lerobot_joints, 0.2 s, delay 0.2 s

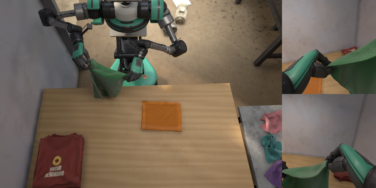R joints 112 77 -77 127 59 -51 81, 531 -186 1226, 53 48 -70, 84 -22 49, 0, tips 14 37 125, 22 51 126, 3 50 126, -13 47 122, -28 49 110. L joints 65 29 -41 118 33 -78 71, 552 5 1124, 33 -52 -79, -94 -9 -34, 0, tips 16 -39 125, 22 -54 127, 4 -54 127, -13 -47 122, -28 -49 109. Torso joints 239. Base. Camera 1113 79 2176, -40 1 -92, 2 100 0
{"right_j1.pos": 111.7, "right_j2.pos": 77.1, "right_j3.pos": -76.9, "right_j4.pos": 126.8, "right_j5.pos": 59.4, "right_j6.pos": -51.0, "right_j7.pos": 81.4, "right_grip.pos": 0, "right_thumb_x.pos": 13.8, "right_thumb_y.pos": 37.2, "right_thumb_z.pos": 125.4, "right_index_x.pos": 21.7, "right_index_y.pos": 51.1, "right_index_z.pos": 125.9, "right_middle_x.pos": 3.3, "right_middle_y.pos": 50.0, "right_middle_z.pos": 126.2, "right_ring_x.pos": -12.7, "right_ring_y.pos": 47.3, "right_ring_z.pos": 121.8, "right_little_x.pos": -27.8, "right_little_y.pos": 49.2, "right_little_z.pos": 109.6, "left_j1.pos": 65.3, "left_j2.pos": 29.5, "left_j3.pos": -41.3, "left_j4.pos": 118.3, "left_j5.pos": 32.6, "left_j6.pos": -78.3, "left_j7.pos": 71.0, "left_grip.pos": 0, "left_thumb_x.pos": 15.7, "left_thumb_y.pos": -38.6, "left_thumb_z.pos": 125.5, "left_index_x.pos": 21.9, "left_index_y.pos": -53.6, "left_index_z.pos": 126.6, "left_middle_x.pos": 4.1, "left_middle_y.pos": -53.9, "left_middle_z.pos": 126.9, "left_ring_x.pos": -12.8, "left_ring_y.pos": -46.7, "left_ring_z.pos": 122.0, "left_little_x.pos": -27.7, "left_little_y.pos": -49.1, "left_little_z.pos": 109.4, "t1.pos": 239.3, "forward.pos": 0.0, "left.pos": 0.0, "turn_left.pos": 0.0}

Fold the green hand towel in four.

{"right_j1.pos": 111.1, "right_j2.pos": 78.2, "right_j3.pos": -75.9, "right_j4.pos": 126.0, "right_j5.pos": 62.8, "right_j6.pos": -50.0, "right_j7.pos": 84.9, "right_grip.pos": 0, "right_thumb_x.pos": 16.5, "right_thumb_y.pos": 56.0, "right_thumb_z.pos": 118.4, "right_index_x.pos": 20.2, "right_index_y.pos": 40.6, "right_index_z.pos": 122.1, "right_middle_x.pos": 4.3, "right_middle_y.pos": 44.8, "right_middle_z.pos": 123.8, "right_ring_x.pos": -12.7, "right_ring_y.pos": 48.0, "right_ring_z.pos": 121.7, "right_little_x.pos": -27.6, "right_little_y.pos": 49.6, "right_little_z.pos": 109.6, "left_j1.pos": 74.9, "left_j2.pos": 27.4, "left_j3.pos": -42.9, "left_j4.pos": 119.5, "left_j5.pos": 29.8, "left_j6.pos": -90.4, "left_j7.pos": 69.9, "left_grip.pos": 0, "left_thumb_x.pos": 16.4, "left_thumb_y.pos": -57.5, "left_thumb_z.pos": 118.8, "left_index_x.pos": 20.3, "left_index_y.pos": -41.3, "left_index_z.pos": 121.9, "left_middle_x.pos": 4.8, "left_middle_y.pos": -45.7, "left_middle_z.pos": 123.5, "left_ring_x.pos": -12.8, "left_ring_y.pos": -46.6, "left_ring_z.pos": 122.0, "left_little_x.pos": -27.6, "left_little_y.pos": -49.1, "left_little_z.pos": 109.4, "t1.pos": 239.3, "forward.pos": -0.1, "left.pos": 0.0, "turn_left.pos": 0.0}
